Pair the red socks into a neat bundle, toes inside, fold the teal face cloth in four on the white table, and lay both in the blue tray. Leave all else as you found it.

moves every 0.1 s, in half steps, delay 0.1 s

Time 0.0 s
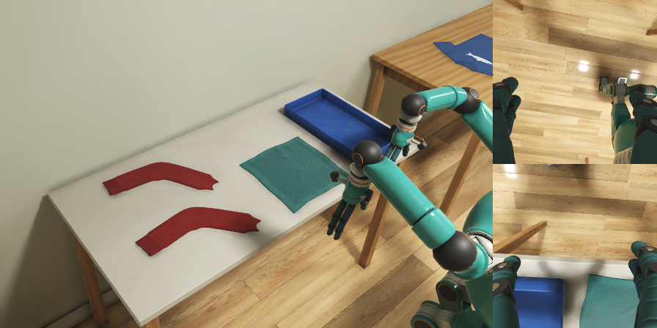C540 R638759564500600500431499428126t500425646i512574647m488574647e699720603 L583743482500600500570500572126t500575645i512426647m488426647e627710428

hold
R500494500e493508502 L500494500e494502498
R501480498e485518506 L501482498e485500493
R501466498502500501500e480514502 L501466498e480490490
R500454500e482502496 L501454498502500501500e482478494
R500444500e483494492 L501446498e487468500
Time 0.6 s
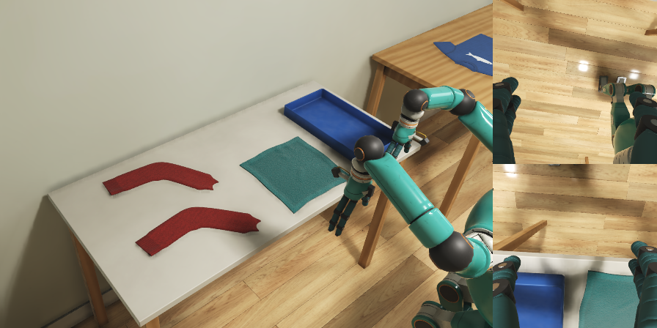C540 R638751563499600500431499428126t500425646i512574647m488574647e696722604 L583735482499600500570500572126t500575645i512426647m488426647e624708427

R500450500e487488490 L500450500e493464502
R499456502e492482491 L500456500e496462502
R499460502e496476492 L500460500e496462502
R500460500e501468493 L500460500e498462503
R500464500e502464494 L499462502e498464503
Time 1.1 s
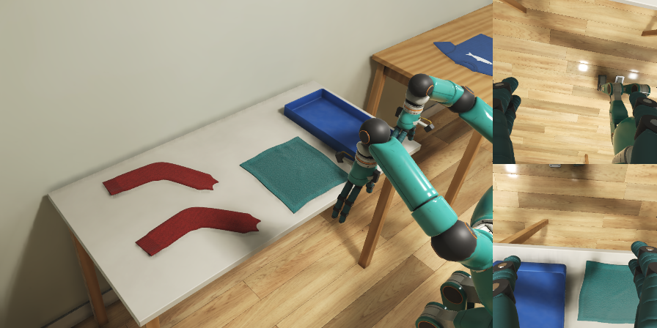C540 R638739564499600500431500428126t500425646i512574647m488574647e694716601 L583723482499600500570500572126t500575645i512426647m488426647e623698427

R500466500e504464495 L499466502e496464502
R499474502e506468499 L499474502498500499500e494468498
R499490502498500499500 Le493484499
L499500502
hold
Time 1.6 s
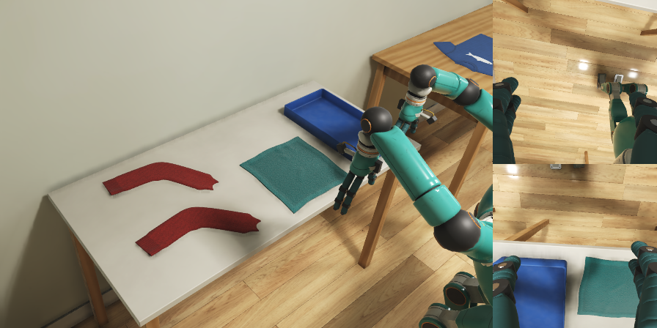C540 R638735564500600499431500428126t500425646i512574647m488574647e695710601 L583719482500600499570501572126t500575645i512426647m488426647e622692427

hold
hold
hold
B500501500
B501503499
B502505499
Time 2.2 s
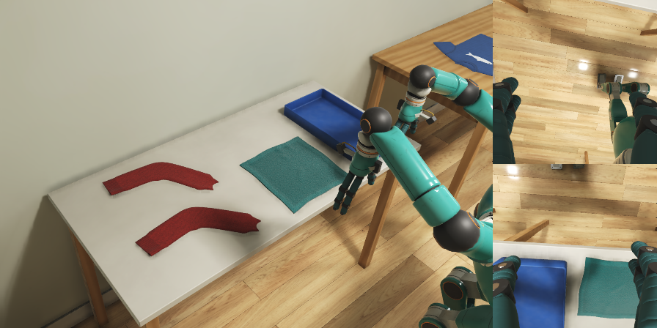C540 R638735564500600499431500428126t500425646i512574647m488574647e694710600 L583718482500600499570501572126t500575645i512426647m488426647e621692427

B503506499
B504508498
B505511497
L498500499 B506513497
B507515497
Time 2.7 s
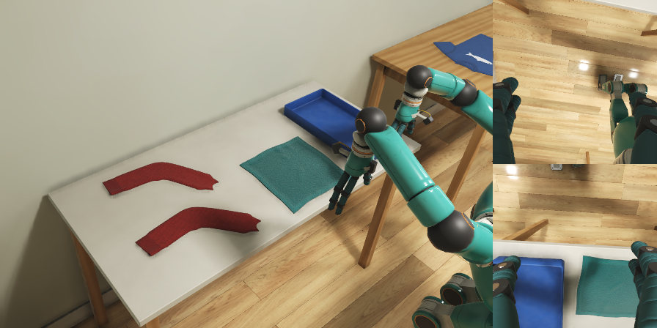C540 R633735562500600499430500428126t500425646i512574647m488574647e690710599 L577718481500600499570501571126t500575645i512426647m488426647e616692426

B507516497
B508518496
B509520496
B510522495
B511523495
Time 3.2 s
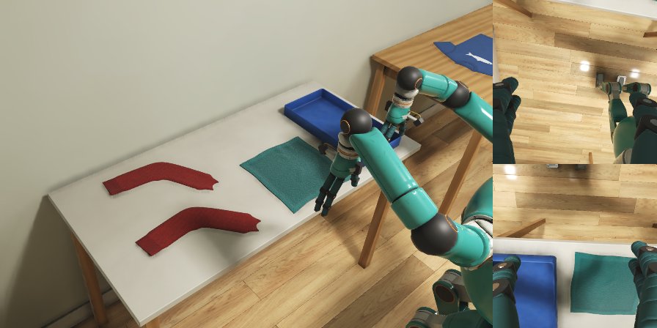C540 R625734560500600499430500429126t500425646i512574647m488574647e681710595 L568718480500600499571501570126t500575645i512426647m488426647e604692424

B511525495
B512527494
B513528494
B513529494
B514531493
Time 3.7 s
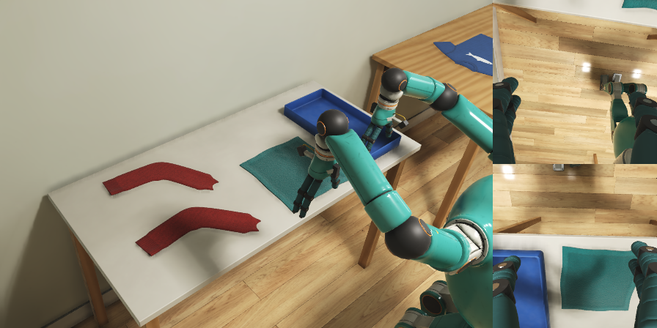C540 R612735557500600500428500431126t500425646i512574647m488574647e669710591 L553719478500600500573501569126t500575645i512426647m488426647e588692421

B515533493
B515533493
B515534493
B516535492
B517537492
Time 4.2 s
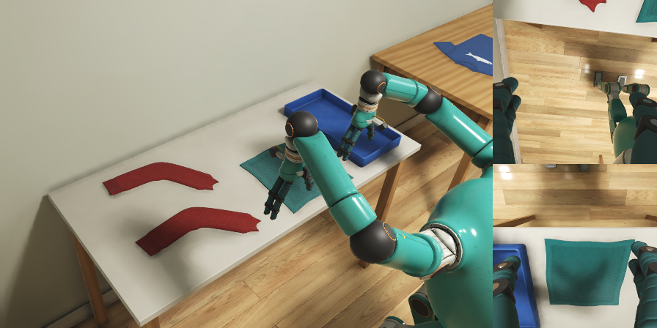C540 R594734552500600500426499433126t500425646i512574647m488574647e653710585 L533718475500600500575501566126t500575645i512426647m488426647e567692417

B517538492
B517538492
B518538491
B518539491
B518540491
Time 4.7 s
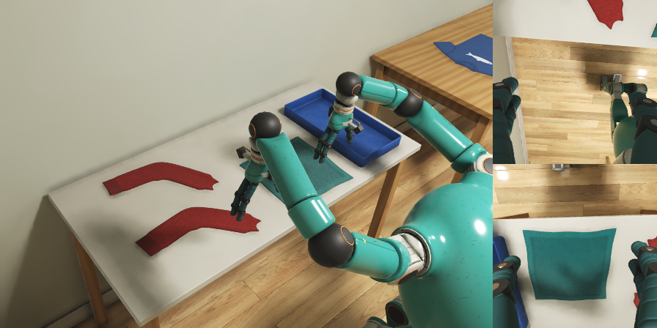C540 R577734549500600500424499435126t500425646i512574647m488574647e634710579 L513718473499600500577501564126t500575645i512426647m488426647e544692414

B518540492
B518541492
B519541491
B519541491
B519541491
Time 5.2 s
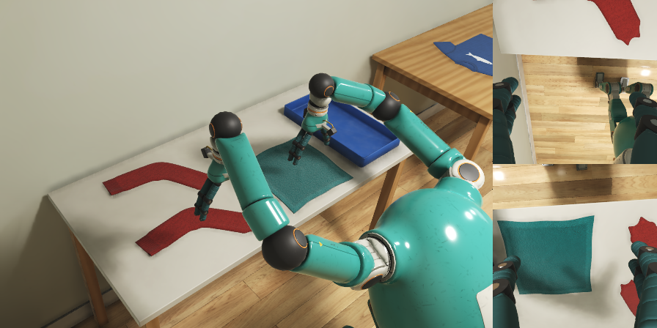C540 R556734545500600500422500437126t500425646i512574647m488574647e615710574 L490718472500600500579501562126t500575645i512426647m488426647e519692412

B518541491
B519541491
B519540491
B518540491
B518540492
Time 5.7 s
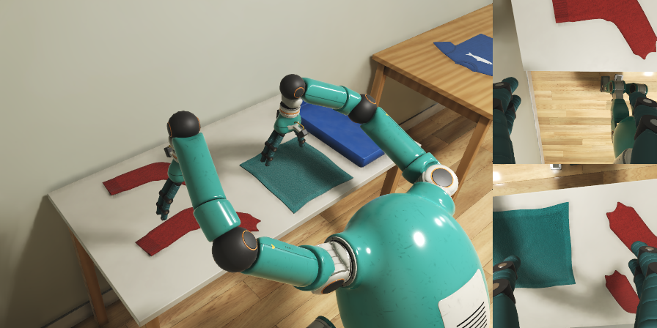C540 R535735542500600500420500440126t500425646i512574647m488574647e595710569 L467719471500600500581501559126t500575645i512426647m488426647e494692411

B518539492
B517538492
B517537491
B517537492
B516536492
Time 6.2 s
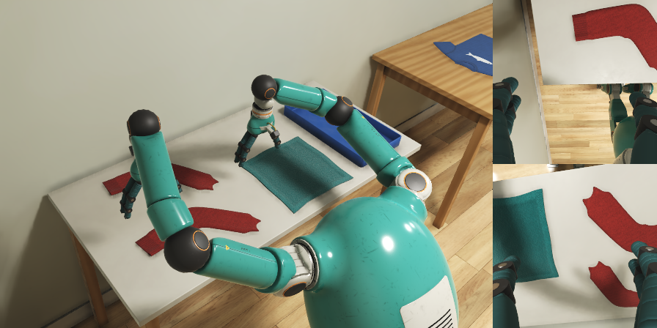C540 R513734540500600500418500443126t500425646i512574647m488574647e576710565 L443718471500600500583501556126t500575645i512426647m488426647e470692410

B515534493
B515533493
B515532493
B514532493
B513530494
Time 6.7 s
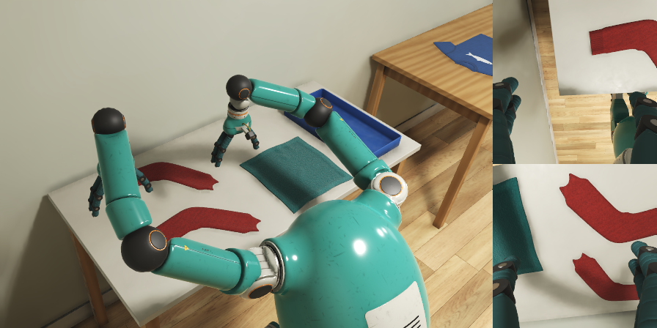C540 R498734539500600500417500445126t500425646i512574647m488574647e560710562 L426718472500600500584501554126t500575645i512426647m488426647e450692410

B513528494
B513526494
B512525494
B510524495
B509522495
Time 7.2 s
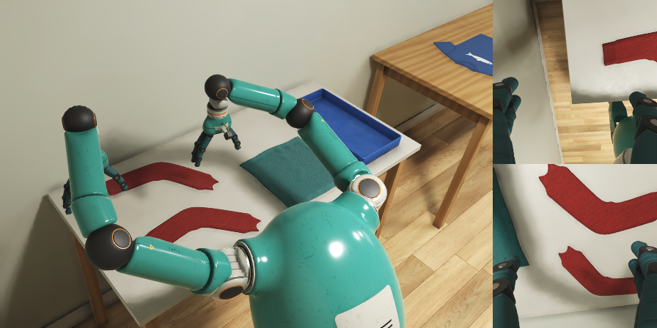C540 R483735538500600499415500447126t500425646i512574647m488574647e547710560 L409719473500600500585501552126t500575645i512426647m488426647e433692410

B509520496
B509518496
B508517496
B506515497
B505513498
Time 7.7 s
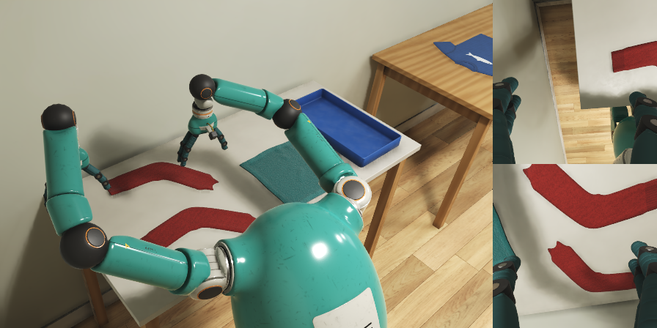C540 R474735538500600500414500448126t500425646i512574647m488574647e538710559 L399719474500600500586501551126t500575645i512426647m488426647e422692411

B505511498
B504509498
B503507498
B502504499
B502502499
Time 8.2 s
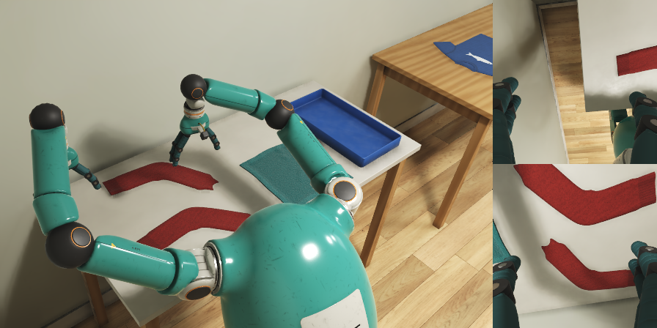C540 R469735538500600500414500449126t500425646i512574647m488574647e534710558 L394719474500600500586500550126t500575645i512426647m488426647e417692411

hold
hold
hold
hold
L498500499
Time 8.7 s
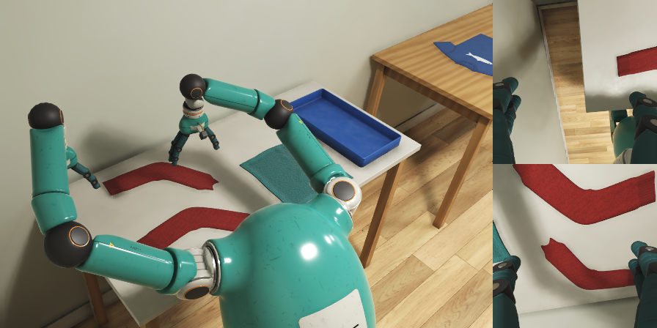C540 R469734538500600500414500449126t500425646i512574647m488574647e534710558 L394718474500600500587501550126t500575645i512426647m488426647e417692411

L492504497501498498500
L485510493504494498500
L476518491505492497500
L467526490507488495500
L460536489509486492500e474540487
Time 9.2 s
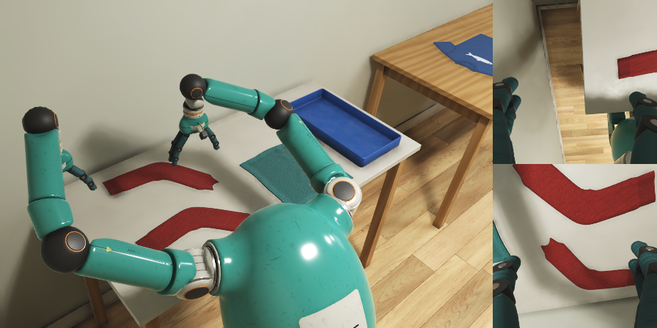C540 R469734538500600500414500449126t500425646i512574647m488574647e534710558 L390722473502600504583496555126t500575645i512426647m488426647e413697409

L458546492509486489500
L458554498507486488500
L460564509507486488500e462566506
L464572523506488489500e459568516
L470578538504490488500e461572527
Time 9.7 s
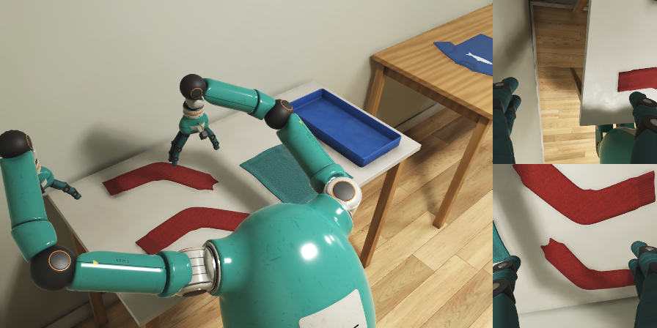C540 R469735538500600500414500449126t500425646i512574647m488574647e534710558 L379737474513598512574483565126t500575645i512426647m488426647e404713409

L481578556501494488500e463572544
L491582569499498489500e465568557
L505568588498502493500e472556572
L516564596495504496500e477548584
L525554604494506501500e487534591
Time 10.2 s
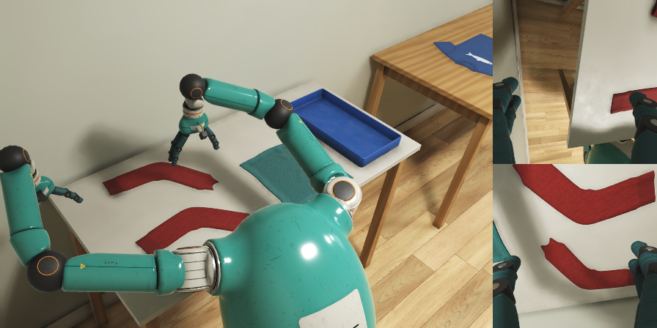C540 R469735538500600500414500449126t500425646i512574647m488574647e534710558 L378757494521597511572477566126t500575645i512426647m488426647e396730427

L536540607493508505500e491524592
L542526605494510508500e499512596
L548516601494512511500e507502592
L548510594494512513500e512496588
L548500584495510516500e516488576
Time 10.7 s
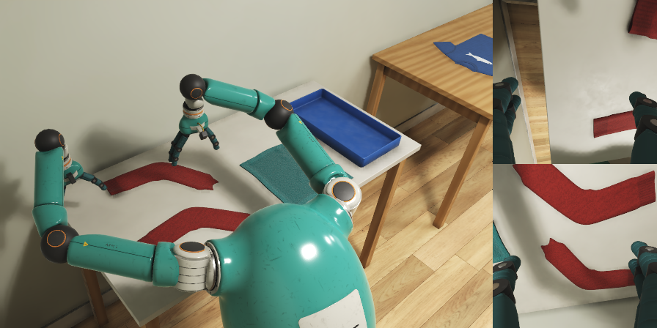C540 R469734538500600500414500449126t500425646i512574647m488574647e534710558 L388764519515599503578486560126t500575645i512426647m488426647e396733452

L546496571498510516500e517486569
L538492558499508514500e517486556
L531490545500506513500e515486545
L522492533500504510500e512488533
L515496520499504507500e508492519
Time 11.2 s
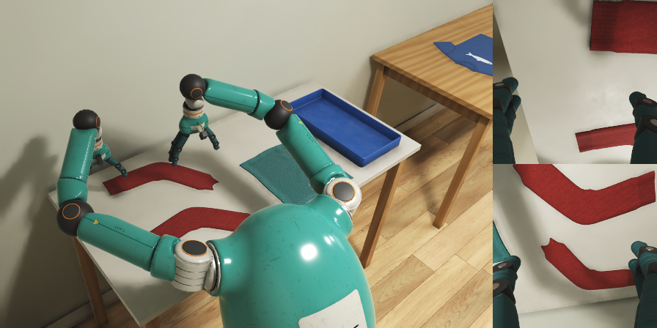C540 R469734538500600500414500449126t500425646i512574647m488574647e534710558 L398762536501600500584499554126t500575645i512426647m488426647e401729466

L507500508
hold
L500500500
hold
Rt500501500i500499500m500499500 Lt500499500i500501500m500501500
R503516510500510500500t500509500i500491500m500491500e514498508 L498506509t500491500i500509500m500509500
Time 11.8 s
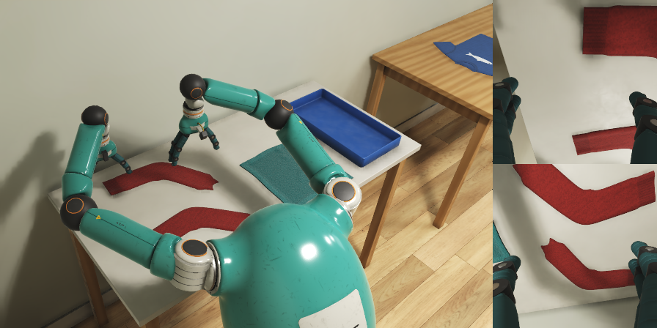C540 R469734538500600500414500449126t500425646i512574647m488574647e534710558 L399762538500600500584500554126t500575645i512426647m488426647e401729467

R507540526500526500500t500512500i500488500m500488500e531498519 L495514522t500488500i500512500m500512500e505492517
R513564546500540500500t500511500i500489500m500489500e541496525 L494522533t500489500i500511500m500511500e511492524
R515578555500550500500t500508499i500490499m500490499e550498527 L493524541t500492500i500511500m500511500
R516586561500558500500t500507500i500489500m500489500e546514529 L494526543t500493500i500511500m500511500
R518592565500560500500t500506500i500489500m500489500e538532530 L494528543t500494500i500511500m500511500
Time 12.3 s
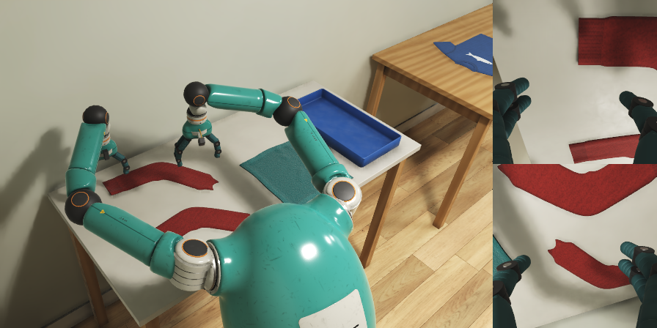C540 R472749548500600500402500479101t500439646i512558647m488558647e544711565 L398767545500600500584500554102t500561646i512442647m488442647e405729475

R517592562500558500500t500506500i500488500m500488500 L494528543t500494500i500511500m500511500
R517584556500554500500t500507500i500489500m500489500 L493526541t500494500i500511500m500511500
R513570548502546501500t500508500i500489500m500489500 L494520533t500493500i500511500m500511500
R512556540502538501500t500508500i500488500m500488500 L495518529t500492500i500511500m500511500
R507538526500526500500t500508500i500488500m500488500 L497512520t500491500i500512500m500512500
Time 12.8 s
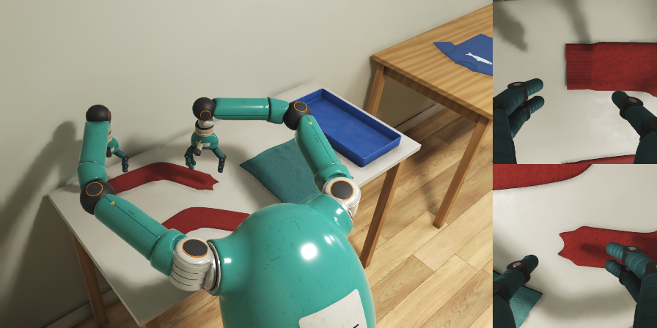C540 R477772564500600500405500532072t500451646i512540647m488540647e552721570 L396774556500600500584500554073t500550646i512460647m488460647e411731485

Rt500509500i500489500m500489500 Lt500491500i500512500m500512500
R499502502t500509500i500495500m500495500 Lt500491500i500511500m500511500
Rt500510500i500496500m500496500 Lt500491500i500506500m500506500
Rt500511500 L500502500t500489500i500504500m500504500
Rt500504499i500494499m500494499 Lt500488500
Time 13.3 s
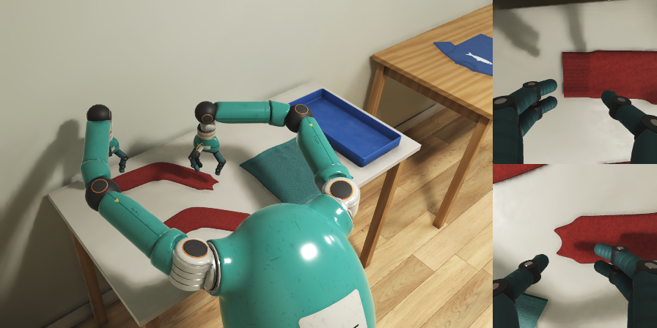C540 R477774566500600500407500536050t500463646i512530647m488530647e552722571 L396774558500600500584500554049t500538646i512472647m488472647e412731486

Rt500501500i500499500m500499500 Lt500496499i500505499m500505499
Rt500503500 Lt500499500i500501500m500501500
R500506500i500502500m500502500 L500506500t500497500
R497528500 L500528503t500496500
R497550500500502500500 L499550507i500499500m500499500
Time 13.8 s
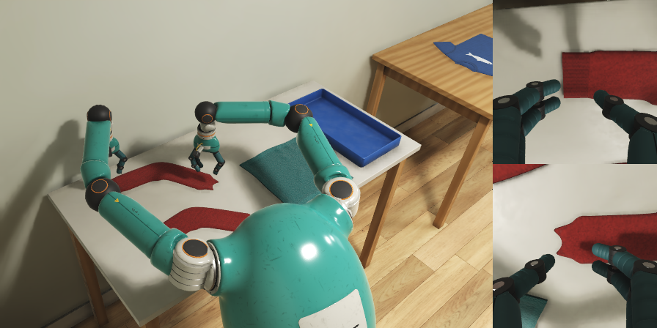C540 R477777566500600500407500536042t500469646i512529647m488529647e552723571 L396777558500600500584500554037t500529646i512475647m488475647e412732486

R497554500e498522503 L499556507
R497548500e499514502 L500548503500502500500
R498538499e499516502 L502538501
R500530500e499514502 L500528500
R500516500e502508501 L500514500
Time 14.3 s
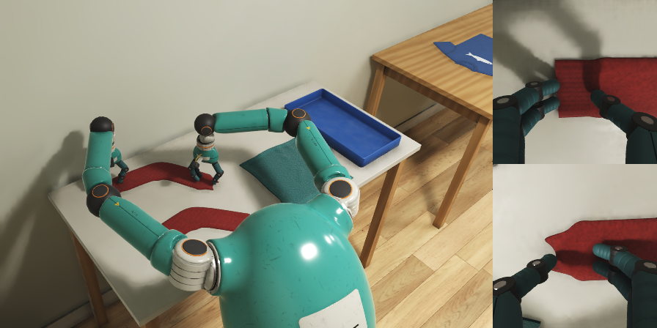C540 R476788566500600500407500537042t500470646i512529646m488529646e551728572 L396788559500600500585500553036t500527645i512474647m488474647e412738486

R500506500 L498512499
hold
Lt500501500
hold
Rt500505500i500496501m500496501 Lt500496500i500505500m500505500
R499506502 L502508501
R496506502t500506499i500496500m500496500 Lm500505500
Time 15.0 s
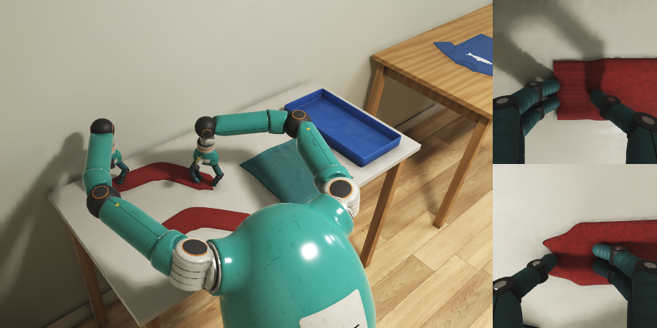C540 R476789566499600500407499537039t500472646i512528647m488528647e551728572 L396788559500600501585499553033t500526645i512476646m488476647e412738486

R496508502t500506500i500495500m500495500 L503508502t500496500i500505500m500505500
R496508502t500505500i500495500m500495500 L503508502t500496500i500504500m500505500
R496506502t500504500 L503506502i500504500m500505500
R496506502t500505500i500496500m500496500 L503506502t500497501i500504501m500505500
R495506503t500505500i500496500m500496500 L505506504t500497501i500504501m500505500
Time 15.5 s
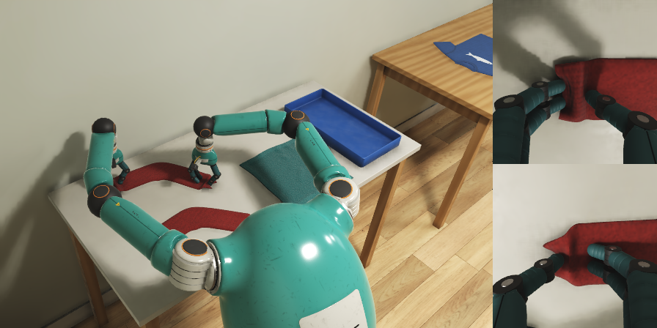C540 R474789566499600500407499537025t500479645i512522646m488522646e550729571 L398788560500600501585499553021t500520645i512482646m488483647e413738487

R495506503t500505500i500496500m500496500 L505506504t500497501i500504500m500505500
R496506502t500505500i500496500m500496500 L505508504t500496501i500506500m500505500
R496506502t500505500i500497501m500496501 L505508504t500496500i500505500m500505500
R495506503t500505500i500497501 L505508504t500496500i500505500m500505500
R495506503t500505500i500497501m500497501 L505508504t500496500i500505500m500505500
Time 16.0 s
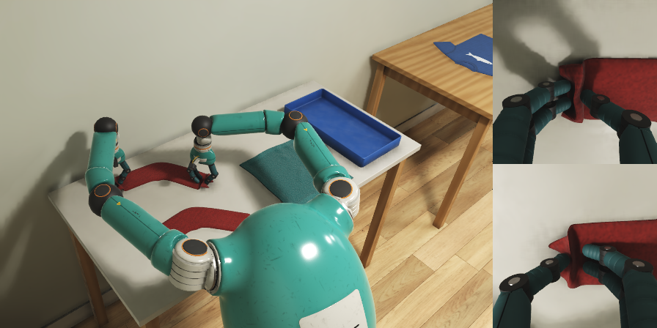C540 R473789567499600500407499537010t500487645i512515646m488515646e548729571 L399788561500600501585499553006t500513645i512489647m488490647e413738488

R495506503t500505500i500496501m500496501 L505508504t500496501i500505500m500505500
R495506503t500505500i500496501m500496501 Lt500497501i500505500m500505500
R495506503t500505500i500496501m500496501 L502508501t500497501i500505500m500506500
R495506503t500505500i500496500m500495500 L500508500t500500501i500506499m500507499
Rt500506500i500495500m500495500 Li500507499
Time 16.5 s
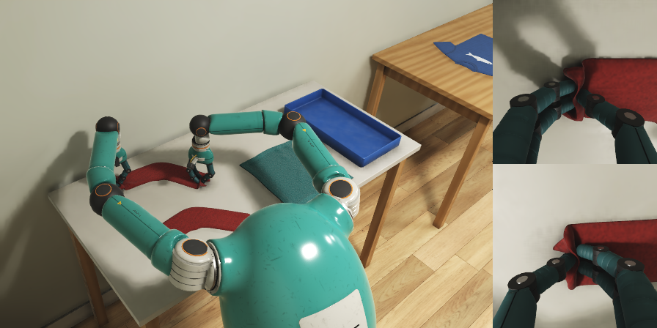C540 R471788568499600500407499537000t500493646i512509647m488509647e547729570 L400788561500600501585499553000t500510646i512493647m488494648e414738488

Rt500504499i500495500m500495500 Lt500493497i500506497m500507496
Rt500502499i500495500m500494500 Lt500482491i500514493m500515492
Ri500494499m500498499 Lt500473484i500521488m500522487
Rt500511495i500494497m500494497 Lt500471483i500522488m500524487
Rt500522489i500487493m500486493 Lt500472483i500522488
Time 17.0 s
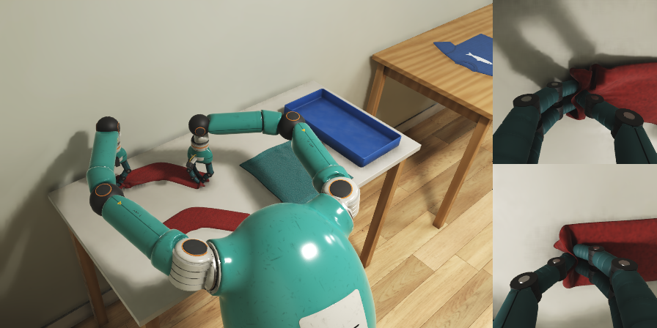C540 R471788568499600500407499537000t500493647i512506647m488507647e547729570 L400788561500600501585499553000t500508645i512496647m488496647e414738488

Rt500531481i500480488m500479488
R502508501t500531480i500478488m500477488
Lm500523487
hold
R505494497m500478488 L502494494
R509476492 L508474486498498499500
R513452487500498500500 L515450481500496500500
R516436482500496500500 L520434475500496500500
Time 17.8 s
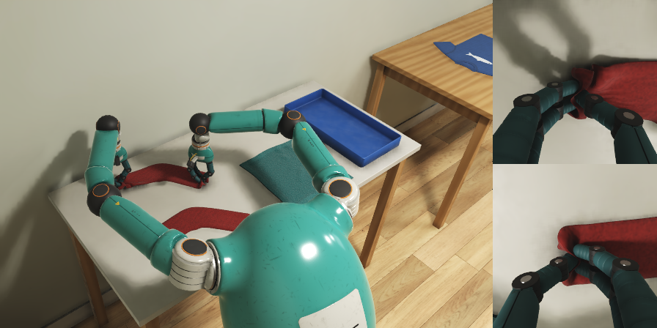C540 R472784566500600500407500536000t500495646i512506647m488506647e548727570 L402783559500600500584500554000t500508645i512496647m488497647e412735486

R525428474500494500500 L524428466500496500500
R534428466500494500500e527458501 L532428456500494500500
R543442455500492500500e534460502 L543442442500492500500e472470445
R553468442500490497500 L553466430498490499500e467472436
R554488441498490499500 L557486421500488497500e468484431
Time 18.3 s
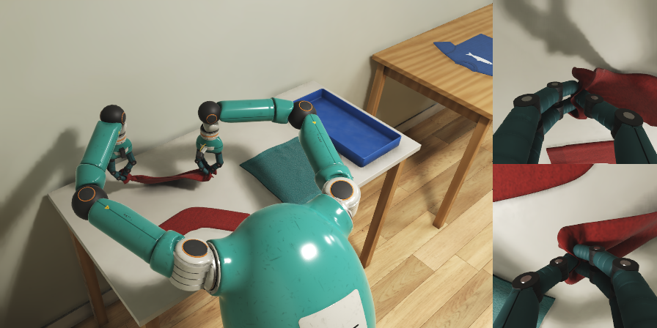C540 R482768556500600501404499530000t500495646i512506647m488506647e556717571 L412767545499600501581500559000t500508645i512496646m488497647e404727473

R548500449498490499500 L559502419500488497500e472492435
R543502455500492500500 L560504420498490499500
R543504455500492500500 L560504420498490499500
R546506452498492499500 L560506420500490497500
R549508447498490499500 L559508419500490497500
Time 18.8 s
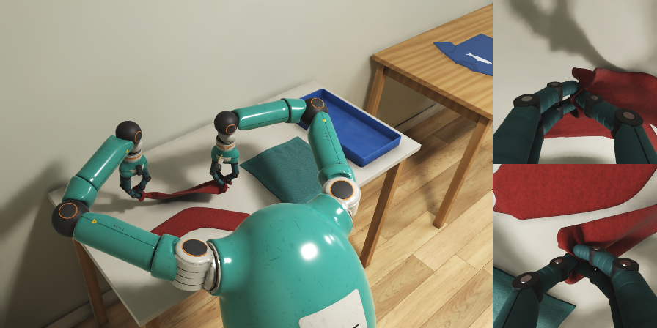C540 R496769541500600500402500521000t500495646i512506647m488506647e564716572 L429768521500600501574499568000t500508645i512496646m488497647e398726456

R549518442500490500500 L553518422498490499500
R545534436500492500500 L548534426498492499500
R534544440498496499500e496508502 L534546438
R524550450 L522550449
R515548461 L515546461
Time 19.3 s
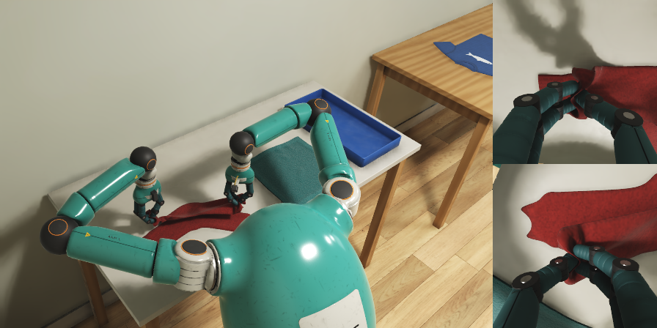C540 R506779526500600500401500516000t500495646i512506647m488506647e565718573 L439778504500600501571500571000t500508645i512496646m488497647e396727444

R509540469 L511540470
R506526479 L508528481498500499500
R502512491
hold
hold
